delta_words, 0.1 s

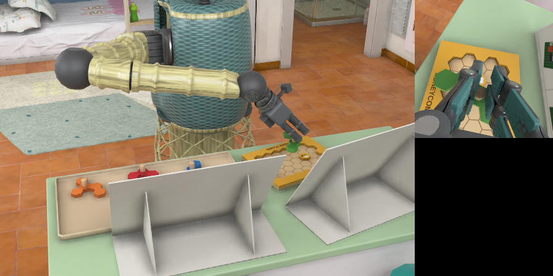R 257 743 1415, 63 74 24, 35 0 -94, 15. Camera 853, -1 47 88, 100 2 0

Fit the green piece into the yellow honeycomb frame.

R right 34 down 5 away 16 ccw 9 close 1
